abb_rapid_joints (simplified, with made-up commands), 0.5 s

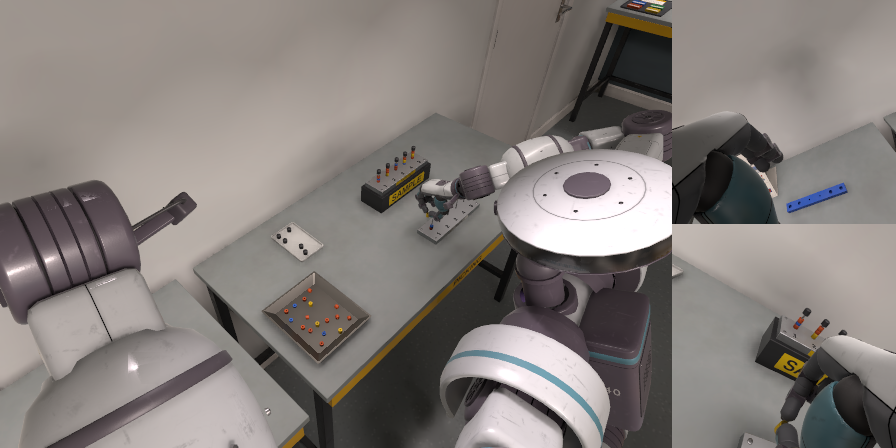R joints 100 100 -100 139 30 -60 81, 488 -471 90, 9 -4 -100, 93 -37 10, 0, tips 24 45 133, 27 71 136, 9 55 81. L joints 36 113 28 98 111 -89 18, 502 515 675, 0 0 -100, -100 0 0, 119, tips 21 14 152, 30 -130 154, 6 -130 154. Torso joints 481. Base. Camera 100 610 1130, 41 -59 -70, -83 -56 -2
T_ROB_R: MoveAbsJ [100.0,100.0,-99.6,138.8,30.3,-59.8,80.6], v10, fine, tool0;
T_ROB_R: g_MoveTo 0.0;
T_ROB_R: Set_thumb [24.2,45.0,133.2];
T_ROB_R: Set_index [27.3,70.7,135.6];
T_ROB_R: Set_middle [8.9,55.4,81.3];
T_ROB_L: MoveAbsJ [35.7,113.5,28.0,98.1,111.4,-88.6,18.3], v10, fine, tool0;
T_ROB_L: g_MoveTo 119.0;
T_ROB_L: Set_thumb [21.4,13.5,151.9];
T_ROB_L: Set_index [29.9,-129.6,153.6];
T_ROB_L: Set_middle [5.8,-130.1,154.5];
Set_torso [481.0];
Set_base [0.0,0.0,0.0];

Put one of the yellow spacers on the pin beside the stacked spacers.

T_ROB_R: MoveAbsJ [97.5,106.5,-98.7,135.5,31.4,-51.6,76.3], v150, fine, tool0;
T_ROB_R: Set_thumb [24.9,48.9,131.3];
T_ROB_R: Set_index [28.0,66.7,133.6];
T_ROB_R: Set_middle [8.8,55.5,82.0];
T_ROB_L: MoveAbsJ [35.7,113.6,28.1,97.9,111.5,-88.7,18.2], v10, fine, tool0;
Set_torso [479.6];
Set_base [-0.1,-0.1,0.0];
